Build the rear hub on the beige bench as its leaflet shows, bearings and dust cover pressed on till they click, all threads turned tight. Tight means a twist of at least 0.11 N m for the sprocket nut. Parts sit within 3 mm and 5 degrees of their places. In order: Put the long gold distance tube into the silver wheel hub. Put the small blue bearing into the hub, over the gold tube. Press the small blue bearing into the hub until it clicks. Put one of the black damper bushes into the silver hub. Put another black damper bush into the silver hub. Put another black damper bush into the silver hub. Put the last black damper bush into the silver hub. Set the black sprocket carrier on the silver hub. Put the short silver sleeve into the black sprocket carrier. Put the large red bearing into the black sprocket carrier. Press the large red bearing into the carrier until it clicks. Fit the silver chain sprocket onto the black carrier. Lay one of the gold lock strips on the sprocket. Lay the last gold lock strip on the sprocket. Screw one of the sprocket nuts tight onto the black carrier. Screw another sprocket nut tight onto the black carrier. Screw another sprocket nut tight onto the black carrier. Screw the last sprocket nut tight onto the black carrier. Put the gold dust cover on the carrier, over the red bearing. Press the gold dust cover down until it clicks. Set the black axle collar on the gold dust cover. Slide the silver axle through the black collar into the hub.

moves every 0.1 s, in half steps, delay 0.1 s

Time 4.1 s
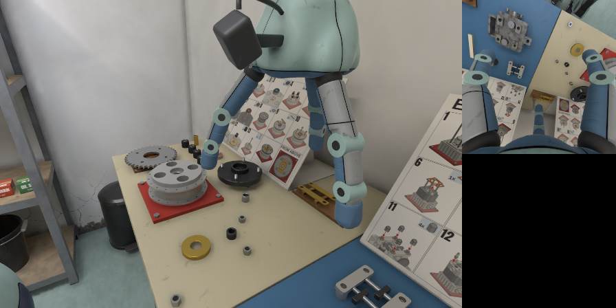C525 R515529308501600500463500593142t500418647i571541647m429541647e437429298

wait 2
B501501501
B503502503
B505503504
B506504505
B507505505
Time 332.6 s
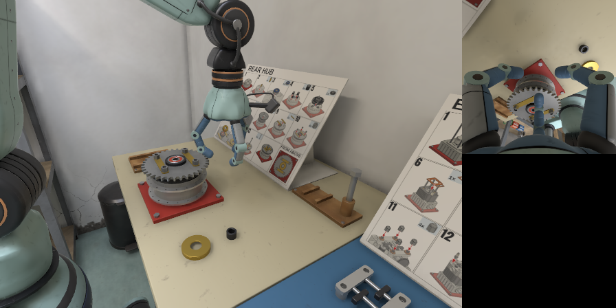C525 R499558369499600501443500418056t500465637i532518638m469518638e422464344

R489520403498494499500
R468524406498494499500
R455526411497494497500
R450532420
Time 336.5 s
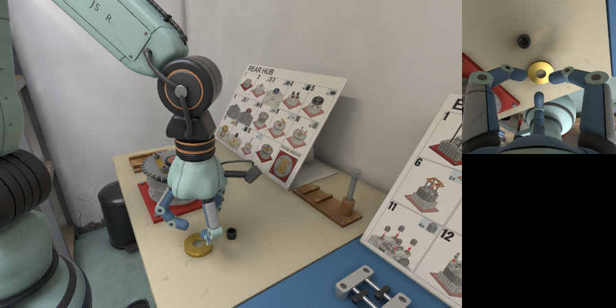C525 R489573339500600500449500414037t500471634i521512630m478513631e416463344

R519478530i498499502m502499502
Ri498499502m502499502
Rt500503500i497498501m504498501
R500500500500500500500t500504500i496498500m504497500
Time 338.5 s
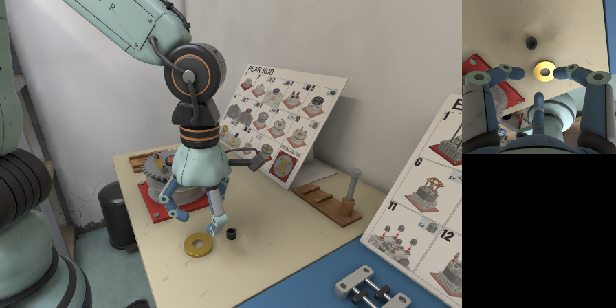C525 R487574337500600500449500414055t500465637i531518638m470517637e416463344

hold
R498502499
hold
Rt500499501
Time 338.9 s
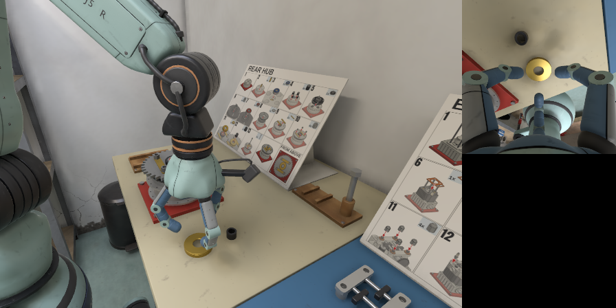C525 R486576335500600500449500414056t500464637i532518638m469518638e416463345

hold
hold
R500510500
R500522500
R500534500
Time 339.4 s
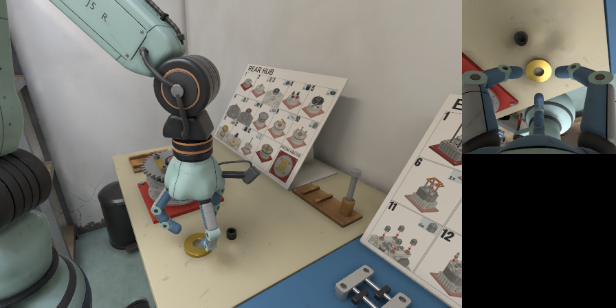C525 R486578335500600500449500414057t500463638i532518638m469518638e418463344

R500542500
R500534500
R500520500
hold
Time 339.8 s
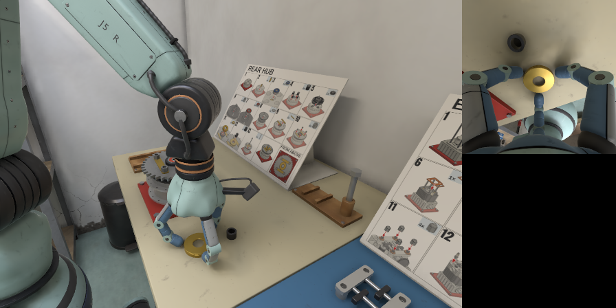C525 R486585335500600500449500414056t500464638i532518638m469518638e423464344

R498504499
hold
hold
R498506499t500505496i496498495m504498495
Rt500505495
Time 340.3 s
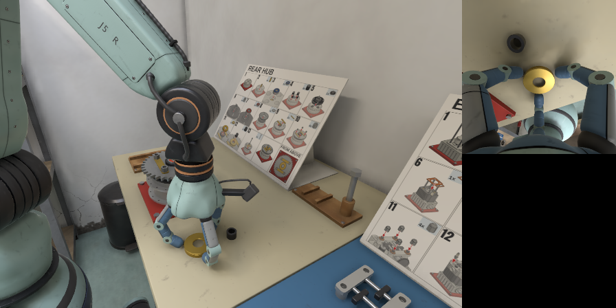C525 R486585335500600500449500414056t500464637i531518638m469518637e423464344

R500506500i496498496m504498496
R500504500t500501500i499500500m500500501
Rt500500503i497498500m503498500
Rt500502502i494496498m506496498
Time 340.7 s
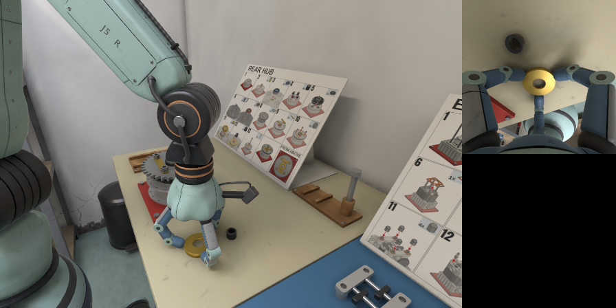C525 R486586335500600500449500414050t500467634i529517634m472517634e423464344

Rt500504501i492495497m508495497
Rm507496497
Rt500506498i492496496m508496496
hold
R500502500i493496496
R500488500
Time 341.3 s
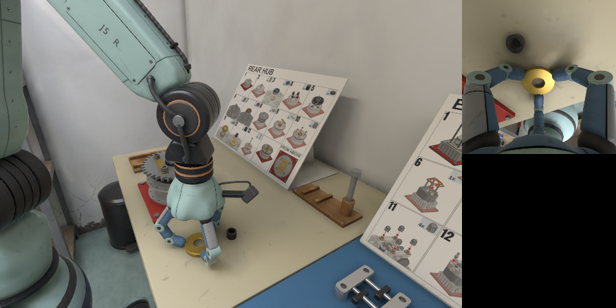C525 R486586335500600500449500414047t500467635i527515633m473515633e423464344

R500470503
R503442515t500505498i495497498m505497497
R507422532
R508418555
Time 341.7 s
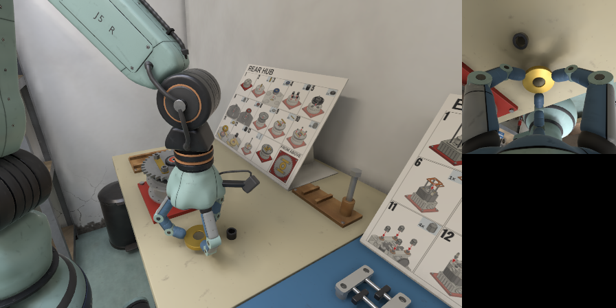C525 R487576338500600500449500414046t500468635i526515633m474515633e415463344

R509426572
R505432586
R492442591
R474450591
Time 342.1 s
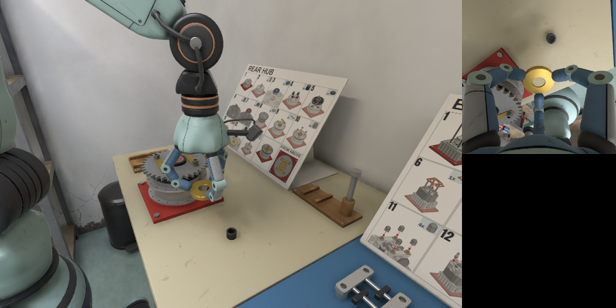C525 R488561354500600499449499414046t500468635i526515633m474515633e409462341

R454456587
R436468580503498500500
R428486565
R438510547
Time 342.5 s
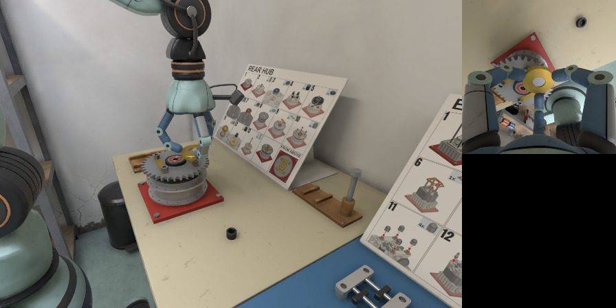C525 R479553370501600499449500414046t500468635i526515633m474515633e404462336

R455528530
R474532517t500506498i495496498m505496498
R489524506
hold
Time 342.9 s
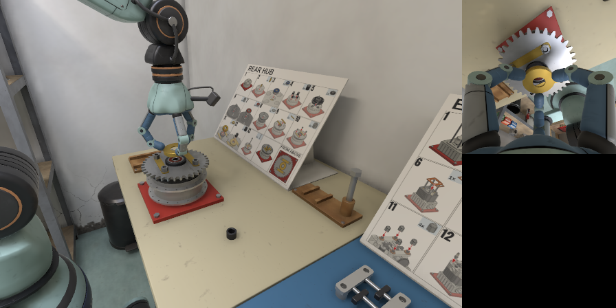C525 R469558377501600500450500414046t500468635i526515633m474515633e403462331

hold
R500500500
hold
hold
R502502501499500502500
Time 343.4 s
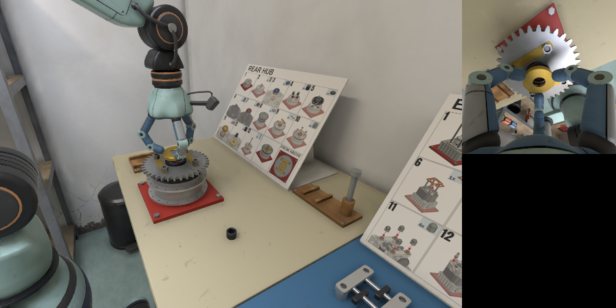C525 R468559377500600500450501414045t500469635i527515633m474515633e403462331

R502506501495500503500
R502508501495500503500
R502510501
R500510500
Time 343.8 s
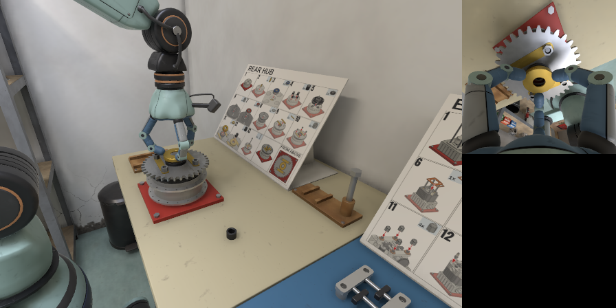C525 R469560378499600498450497414045t500469635i527515633m474515633e406462333

R499508502
R500506500
R500506500
R500508500t500506497i495495498m504495498
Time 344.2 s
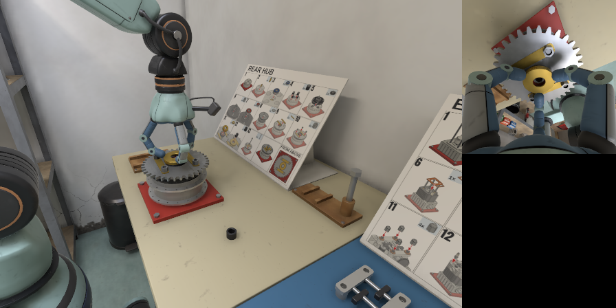C525 R469562378499600498450497414045t500469635i527515633m474515633e406462333

R500508500
R500500500
hold
hold
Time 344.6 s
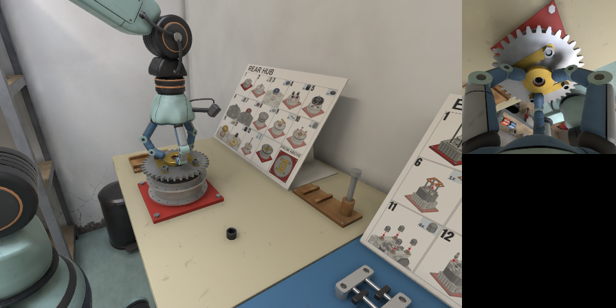C525 R469562378499600497450497414045t500469634i527515633m474515633e406462333

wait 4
Rt500505497i496496498m504496498
Rt500502499i498498499m502498499
Rt500500501i501500500m499500500
Rt500497504i502501501m498501501
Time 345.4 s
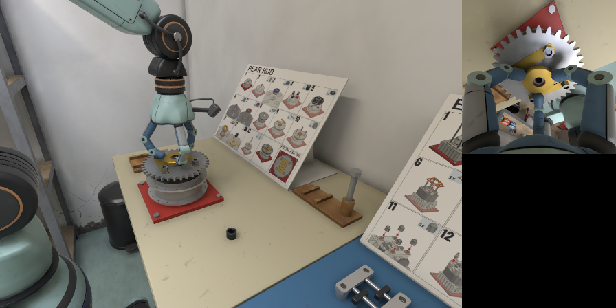C525 R469562378499600498450497414046t500468634i527515633m474515633e406462333

Rt500496505i504502503m496502503
R500500500m497502502
Rt500497502
Rt500497501
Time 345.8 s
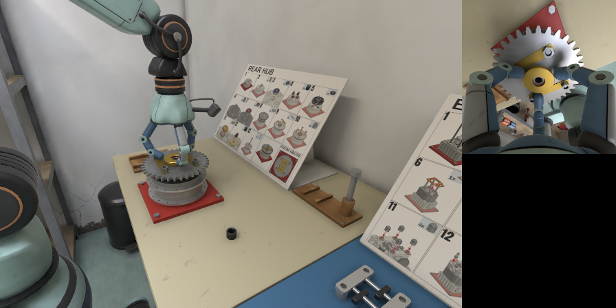C525 R469562377499600498450497414053t500465639i530517636m471516635e406462333

Rt500498500
R500498500t500499499
R500496500t500500498
R502492501t500502497i501501501m498501502
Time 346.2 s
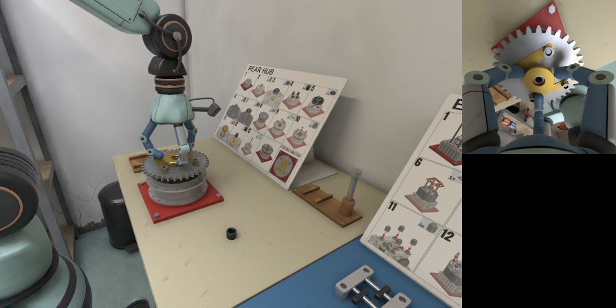C525 R469562378499600498450497414054t500464638i530517636m470517635e406462333

R500488500t500501499m499501502
R500488500
R500490500t500499501
hold
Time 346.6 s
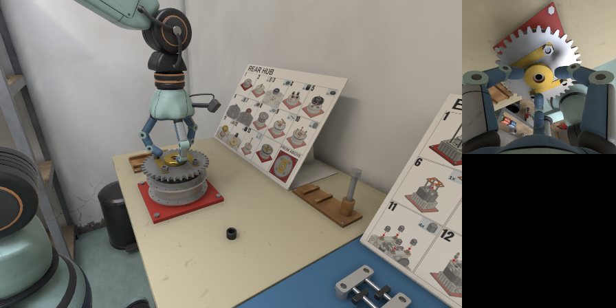C525 R469559378499600498450497414055t500465637i531518637m469518637e405462333

R500498500
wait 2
Rt500501499i498499497m502499497
Rt500512496i489494496m510494496
Rm510494496
Rt500509497i491495498m509495498
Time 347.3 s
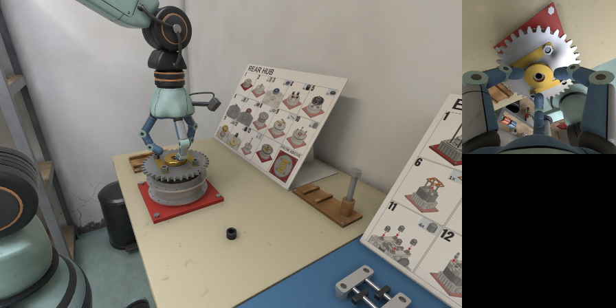C525 R469559378499600498450497414043t500471635i526515634m474515634e405462333

Ri495497499m505497499
hold
Rt500502500
hold
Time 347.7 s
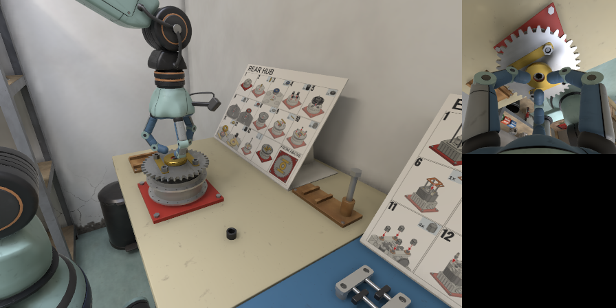C525 R469559378499600498450497414027t500478633i519511633m481511632e405462333

Rt500502500
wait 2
R500502500
R500506500
R500510500
R500510500
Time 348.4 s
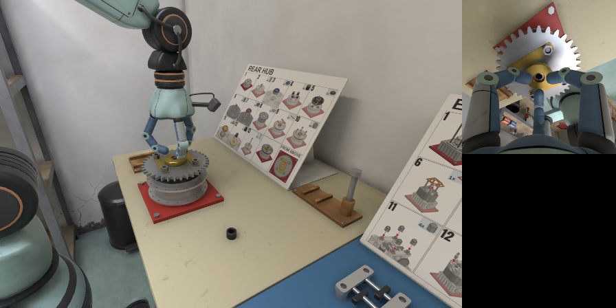C525 R469560378499600498450497414027t500479633i519511633m481511632e406462333

R500510500
R500510500
R500508500
R498510499
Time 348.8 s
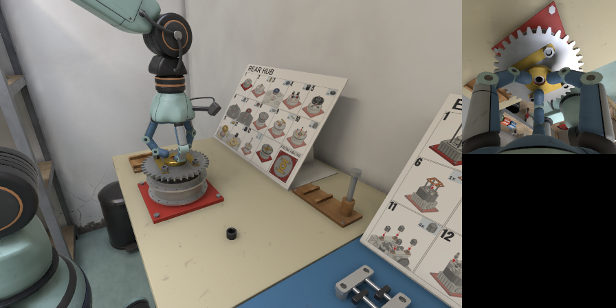C525 R469562378499600498450497414026t500479632i519511633m481511632e406462333

R498512499
R498516499
R498518499i499500500m501500500
R498522499t500502500i496498499m504498499
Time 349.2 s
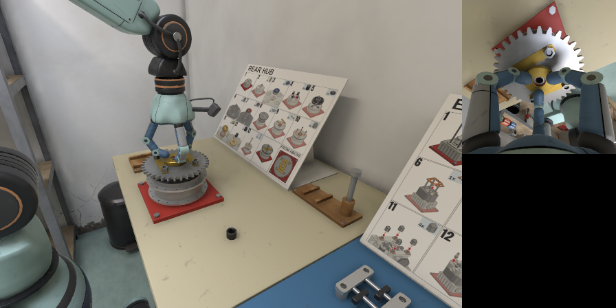C525 R469562378499600498450498414026t500479631i519511632m481511632e406462333

R500500500t500504499i493496497m507496497
Rt500506498i490494495m510494495
Rt500506498
Ri495497498m505497498
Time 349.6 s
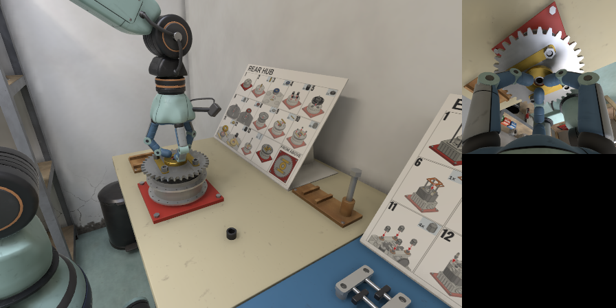C525 R469562378499600498450497414012t500484629i511506628m489506628e407462334

Ri498499500m502499500
Rm500500501
R500498500t500492504i510506506m490506506
R498492499
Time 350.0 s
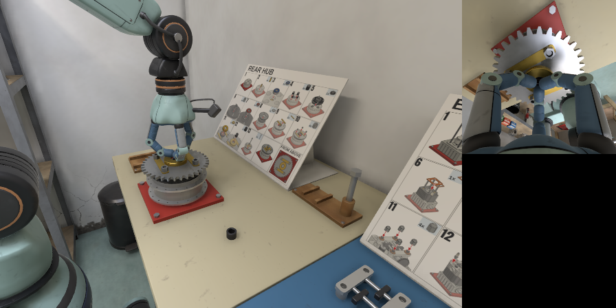C525 R469562378499600498450497414009t500485630i510506628m490506628e407462334

R498488499
R500486500
R500486500
hold
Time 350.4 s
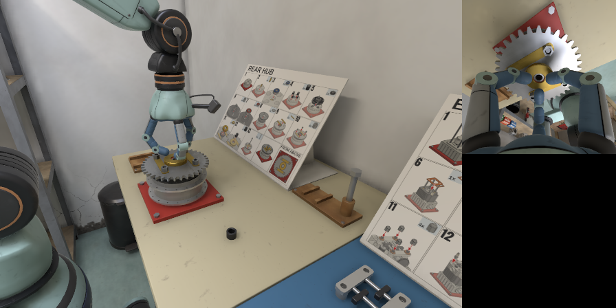C525 R469559378499600498450497414026t500479633i518510633m482510633e405462333

R500498500
hold
hold
R500488500t500498500i502501500m498501500
R503476497
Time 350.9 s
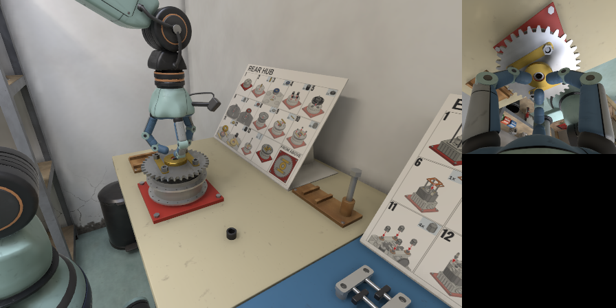C525 R469558378499600498450497414027t500478633i518511633m482511633e405462332

R519472482i502501500m498501500
R536478462
R554494444500500500500
R565508432
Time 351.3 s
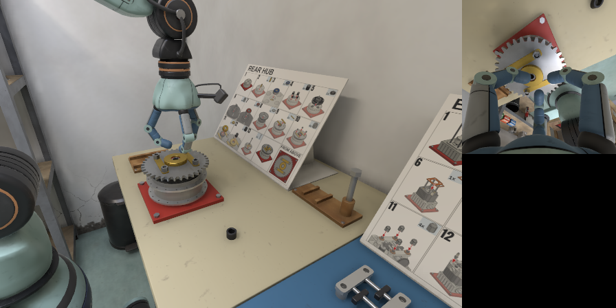C525 R476554370499600498450498414031t500477633i520512633m480512633e404462335

R569518427501500498500
R569524427
R567530429
R565538432500500497500
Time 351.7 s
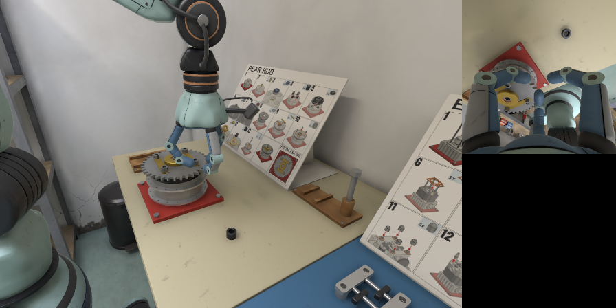C525 R490559354499600500450499414031t500477633i520512633m480512633e412463343

R557546441
R547554448
R533554465
R521550479
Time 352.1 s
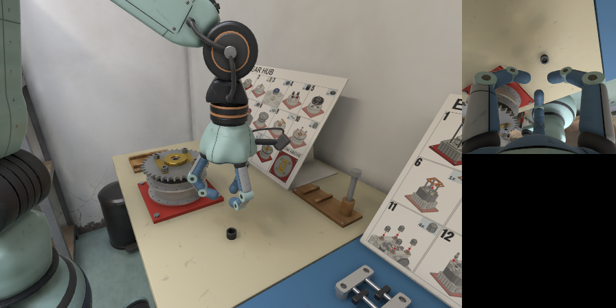C525 R501569344499600500449499414031t500477633i520512633m480512633e426465344

R509536489
R503524497
hold
hold
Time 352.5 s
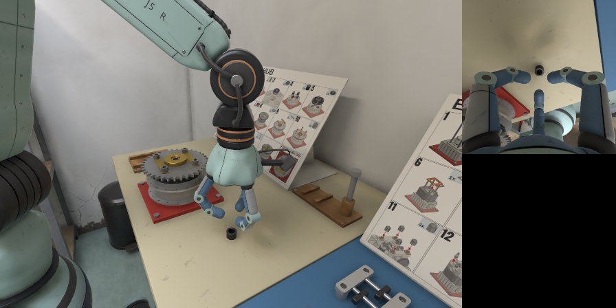C525 R502575342500600499450499414031t500477633i520512633m480512633e429466344

hold
R500514497501500498500
R500528497
R501540498
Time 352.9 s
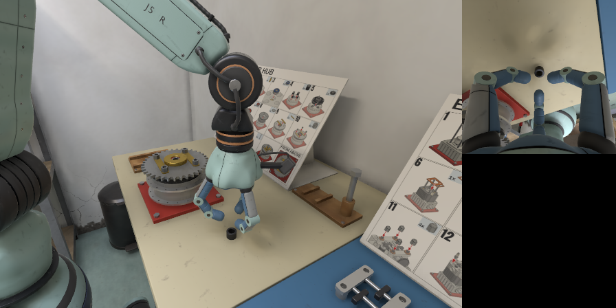C525 R502578342500600500449500414031t500477633i520512633m480512633e430466344

R500544500
R500536500
R500524500
R500510500
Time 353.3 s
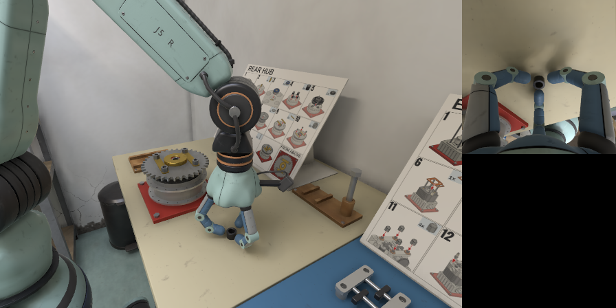C525 R502585342500600500450500414031t500477633i520512633m480512633e435468345

hold
hold
Rt500506500i495497500m504497500
hold
Rt500505500m505497500
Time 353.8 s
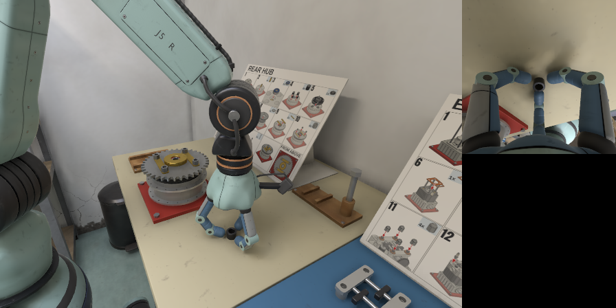C525 R502585342500600500450500414026t500480633i518511633m481511633e435468345

Rt500504500i495497500m505498500
Rt500503500i495497500m505498500
Rt500501500i495497500m502499500
Rt500500499i498499498m503498498
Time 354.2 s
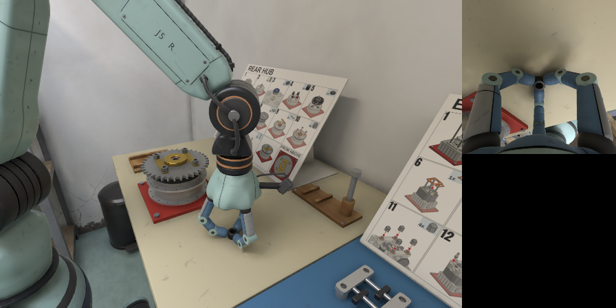C525 R502585342500600500450500414017t500484633i514508634m485509634e435468345

R500502500t500502497i495497495m505497495
Rt500503497m506497495
Ri496498497m505497497
hold
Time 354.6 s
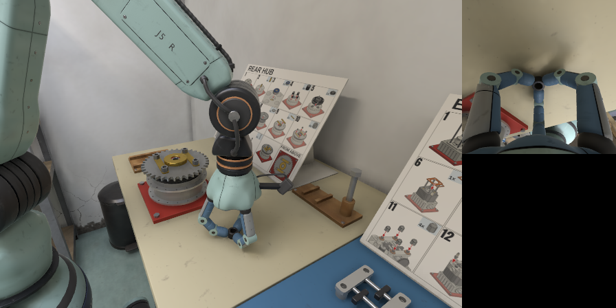C525 R502586342500600500450500414016t500483632i513507632m486508632e435468345

hold
R500486500
R500466500
R495438503m505497497
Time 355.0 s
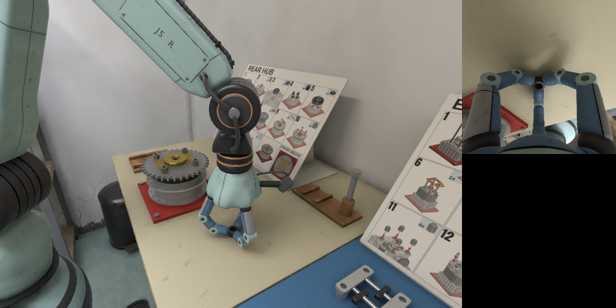C525 R502582342500600500450500414016t500483632i513507632m486508632e433467344

R489416509i495498497
R480408520t500504498m506497496
R469408536i494497496
R453426552m507496496
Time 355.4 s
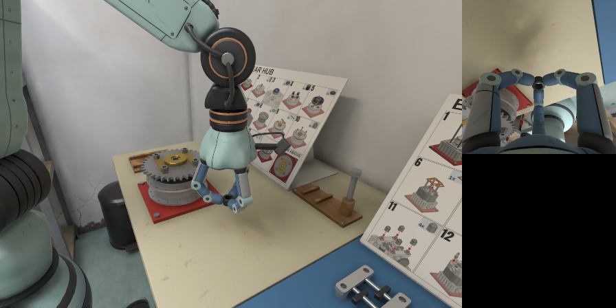C525 R498563346501600500450500414015t500484632i513507632m486508632e419464344

R439446564
R430468574
R428488577
R429500576
